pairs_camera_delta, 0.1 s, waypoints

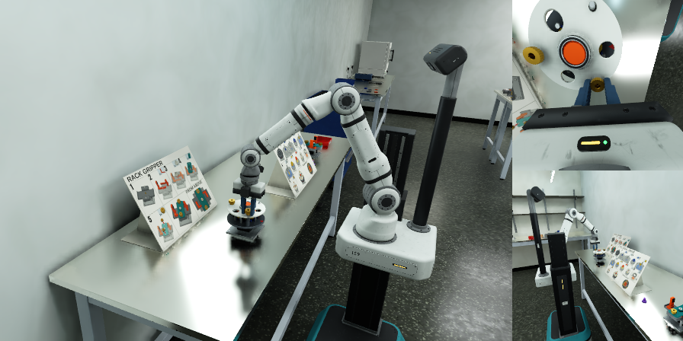R -30 154 1368, -5 93 37, 93 17 -32, 24. Base. Camera 763, 4 -93 -36

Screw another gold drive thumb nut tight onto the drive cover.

position x=+3 y=+0 z=+1 rotation rx=-1.7 ry=+37.6 rz=+14.8 grip=-24 | base forward=+0 left=+0 turn_left=+0.0
